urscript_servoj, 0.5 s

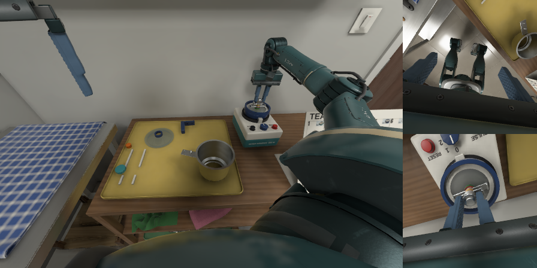R joints 77 70 -62 55 -103 101 19, 447 -623 979, 0 0 -100, 60 80 0, 24. L joints 141 19 -100 91 138 -97 71, 351 33 1225, 0 0 -100, 0 -100 0, 110. Torso joints 376. Base. Head -35 42. Camera 98 -48 1311, 61 -43 -67, -57 -82 0
servoj([1.3514, 1.2263, -1.0744, 0.9605, -1.8004, 1.7593, 0.3400]) # right
rq_move(201) # right
servoj([2.4620, 0.3237, -1.7497, 1.5868, 2.4118, -1.6902, 1.2386]) # left
rq_move(0) # left
set_torso([0.376])
set_base([0.000, 0.000, 0.0000])
set_head([-0.6095, 0.7328])

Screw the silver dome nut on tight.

servoj([1.3660, 1.2239, -1.0962, 0.9493, -1.7874, 1.7574, 1.5121]) # right
rq_move(222) # right
set_base([0.000, 0.000, 0.0004])
